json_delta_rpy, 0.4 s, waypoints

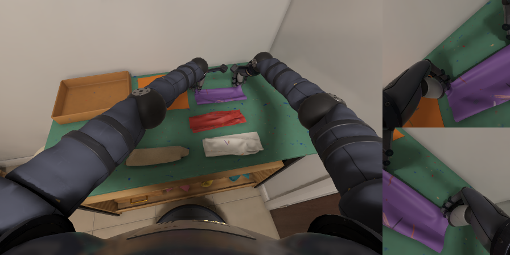R 744 -227 808, -7 2 -100, 97 21 -6, 0, tips 14 49 120, 22 52 125, 2 54 126, -12 47 122, -28 49 109. L 717 -38 808, -6 -5 -100, -99 -11 7, 0, tips 15 -48 121, 23 -55 127, 4 -54 126, -12 -47 121, -27 -49 109. Base. Head 0 58. Camera 119 0 1410, 53 0 -85, 0 -100 0

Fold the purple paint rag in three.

{"right": {"position": {"x": -1.6, "y": -1.1, "z": 5.9}, "rotation": {"roll": 0.8, "pitch": -5.5, "yaw": -0.1}, "thumb": {"thumb_x": 4.8, "thumb_y": 19.1, "thumb_z": -10.8}, "index": {"index_x": -2.4, "index_y": -15.6, "index_z": -7.4}, "middle": {"middle_x": 1.9, "middle_y": -9.6, "middle_z": -5.5}, "ring": {"ring_x": 0.0, "ring_y": 0.3, "ring_z": 0.0}, "little": {"little_x": 0.1, "little_y": 0.0, "little_z": 0.0}}, "left": {"position": {"x": -1.7, "y": 1.2, "z": 5.9}, "rotation": {"roll": 1.0, "pitch": -5.4, "yaw": -0.1}, "grip": 0.01, "thumb": {"thumb_x": 2.9, "thumb_y": -21.8, "thumb_z": -12.1}, "index": {"index_x": -4.1, "index_y": 20.9, "index_z": -9.3}, "middle": {"middle_x": 0.7, "middle_y": 9.1, "middle_z": -4.7}, "ring": {"ring_x": 0.0, "ring_y": -1.4, "ring_z": -0.3}, "little": {"little_x": 0.1, "little_y": -0.5, "little_z": 0.0}}, "base": {"forward": -0.2, "left": 0.0, "turn_left": 0.0}, "head": {"pan": 0.1, "tilt": 0.0}}
